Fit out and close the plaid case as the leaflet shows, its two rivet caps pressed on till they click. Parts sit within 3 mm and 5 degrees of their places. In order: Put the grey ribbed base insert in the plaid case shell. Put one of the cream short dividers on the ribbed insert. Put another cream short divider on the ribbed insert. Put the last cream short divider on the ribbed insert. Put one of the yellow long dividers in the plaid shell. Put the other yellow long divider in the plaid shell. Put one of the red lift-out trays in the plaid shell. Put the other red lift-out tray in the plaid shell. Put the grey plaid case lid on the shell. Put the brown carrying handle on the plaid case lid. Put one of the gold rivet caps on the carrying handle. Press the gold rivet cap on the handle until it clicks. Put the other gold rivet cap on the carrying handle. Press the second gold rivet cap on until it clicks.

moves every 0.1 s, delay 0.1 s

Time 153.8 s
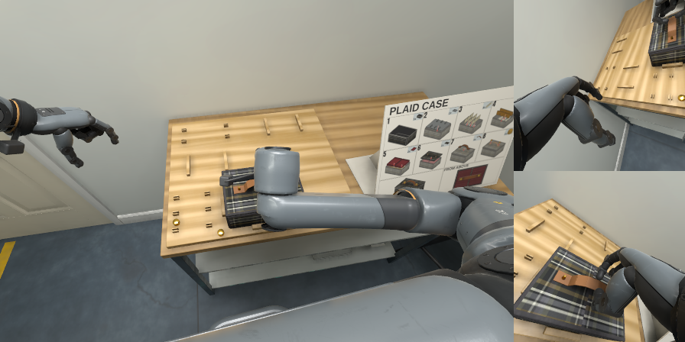C555 R505629335501600501501499600007t516528608i525560610m506545564r486543557e594594293 L406609342500600500443500418049t517498624i528410624m506456575r487460567e374538240 E487555

R501500500t500497500i500503500
Rt501494500i501508500m500499504r500499503
Rt501491500i501511499m500499507r500498506
Rt501494500m500499507r500498507
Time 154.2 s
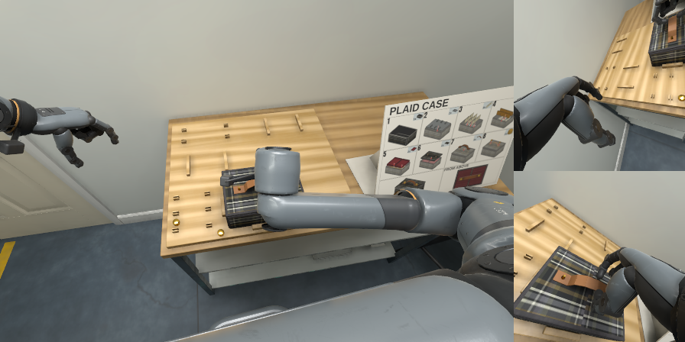C555 R505629335501600501501499600013t516525608i525564610m506545565r486543557e594594293 L406609342500600500443500418049t517498624i528410624m506456575r487460567e374538240 E487555

Rt501499500m500500506r500499505
Rm500500504r500499504
Rm500500503
hold
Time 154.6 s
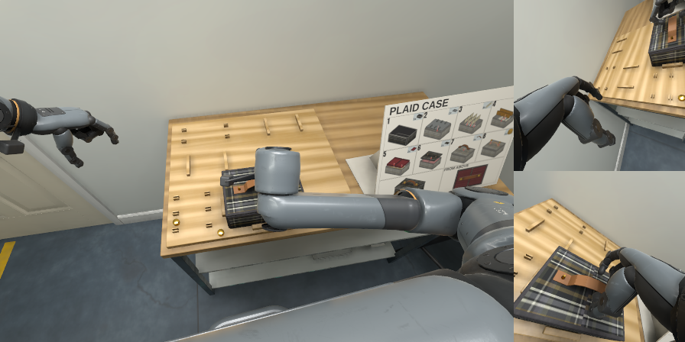C555 R505629335501600501501499600022t517520608i526572609m506544573r487540565e594594293 L406609342500600500443500418049t517498624i528410624m506456575r487460567e374538240 E487555

hold
Li500499501
Lt500503500i500496501m500500508
Lt500508499i501491500m500492527
Lt500512499i501490500m500466545
Lt500511498i501490498m500443538
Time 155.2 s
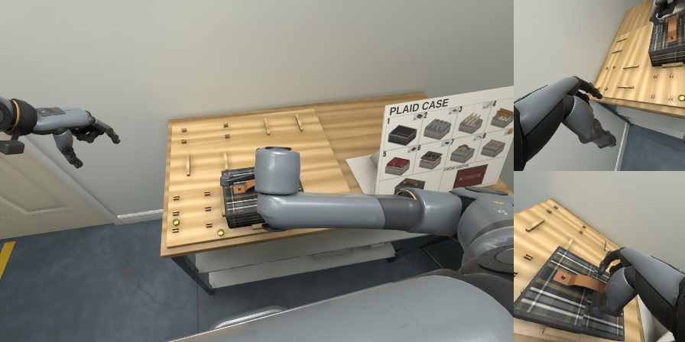C555 R505629335501600501501499600021t517520608i526572609m506544574r487540566e594594293 L406609342500600500443500418054t517502624i528405625m506456586r487460567e374538240 E487555

Li501493498
Lm500469503
Lm500487500
hold
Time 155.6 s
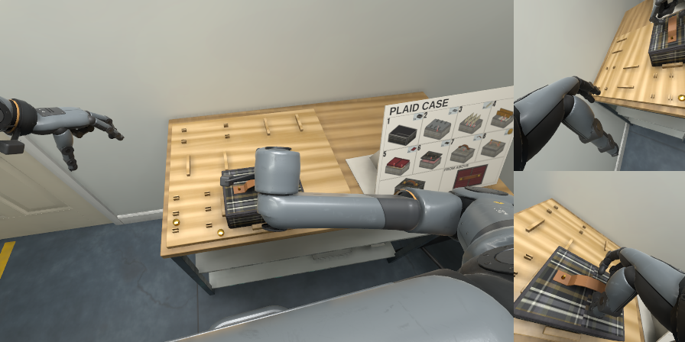C555 R505629335501600501501499600021t517520608i526572609m506544574r487540566e594594293 L406609342500600500443500418096t517512622i529394623m506399625r487460567e374538240 E487555

hold
R503490501500498500500 L508498495500504500500t500495501i500503501m500501500
R507480504500496500500 L516498489500508500500t500488502i499512502m500507500
R514477510500491500500 L524506484500513500500t500483502i498517502m500512500
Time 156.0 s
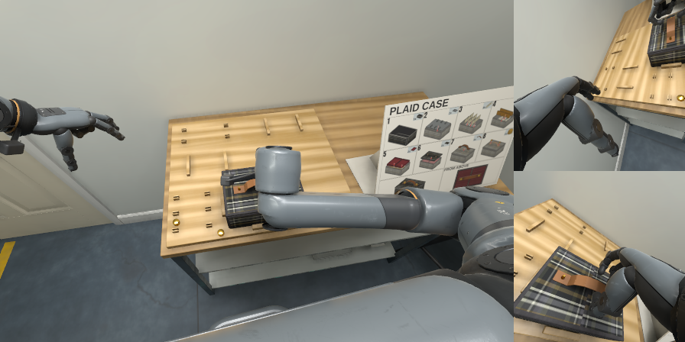C555 R506627335501600501500499600021t517520608i526572609m506544574r487540566e595593293 L408609342500600500441500419096t517511622i529394623m506394625r487460567e374538239 E487555

R521479514500486500500 L531516480500517500500t500486501m500512500
R527482517500484500500 L535525478500518500500t500490500i499510500m500512500
R530483519500483500500 L536530478500518500500t500490500i499509500m500512500
R531484520500483501500e533455481 L535533477500519500500t500487500i499509500m500512500
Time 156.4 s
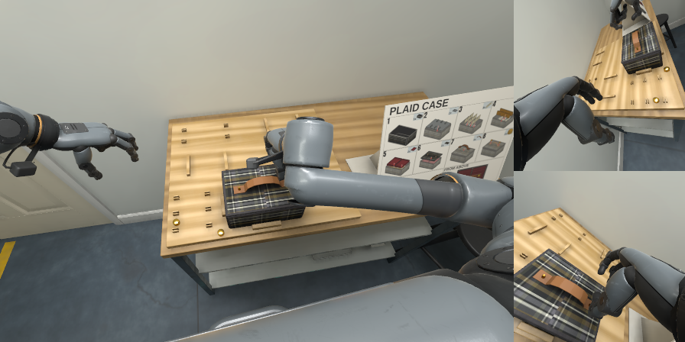C555 R514618341501600502481499598021t517520608i526572609m506544574r487540566e606583290 L420615333500600501424500435067t517494624i527412625m506408625r487460567e373539239 E487555

R532485521500483501500e528451481 L534534477500519500500i499510500m500512500
R533486522500484500500 L534536477500518500500t500491500i499511500m500512500
R533487523500484500500 L531536479500518500500t500500499i500501500m500505500
R533489522499483500500 L527535482500517500500t501491498i500506499m500505499r500500499e504520516
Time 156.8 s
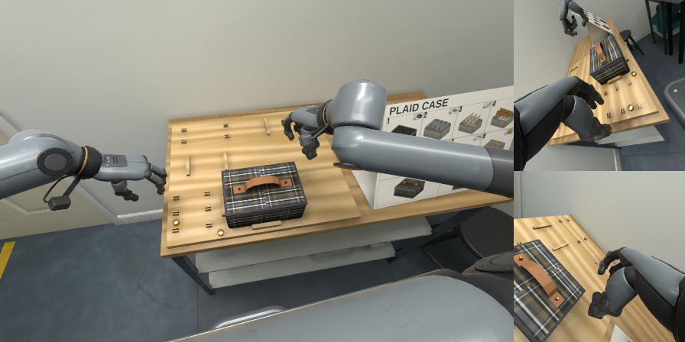C555 R528611351500600501456499590021t517520608i526572609m506544574r487540566e618562282 L435630323500600501408500460040t517481624i526425625m506424625r487460567e374547244 E487555

R533490522499483500500 L522532486500515500500t500499500m500503500r500500499e505518516
R533492522500483501500 L514526491500510500500t500497500m500505500r500500499
R531495521500484501500 L508519495500506500500t500495499i500504499m500504499
R527498517500485500500 L503510497t501479495i499510498m500510497r500500498
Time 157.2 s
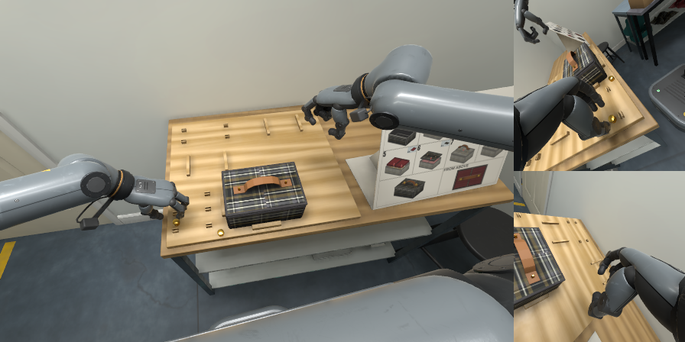C555 R541607359500600501437500578021t517520608i526572609m506544574r487540566e621545278 L445643317500600500402500480031t517477623i526430624m506428625r487460566e376556250 E487555

R522501514500487500500 L500503499t500498500i500500501m500501500r500500501
R515506510500490500500 L500500500t501492498i500504499m500505499r500500499
R509509506500494500500 Lt499511503i500495501m500496502r500500502
R505507502 Lt499508502r500500501
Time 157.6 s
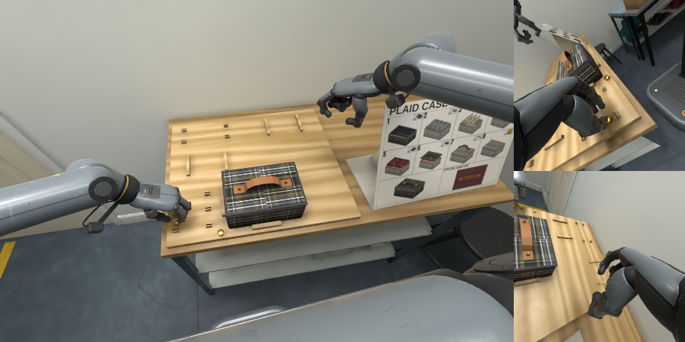C555 R553607367499600501421499561021t517520608i526572609m506544574r487540566e621546279 L446647316500600501401500483016t517467622i525435624m506435623r487460566e376557251 E487555

hold
R500500500500500499500 Lm500498500
hold
R500500500
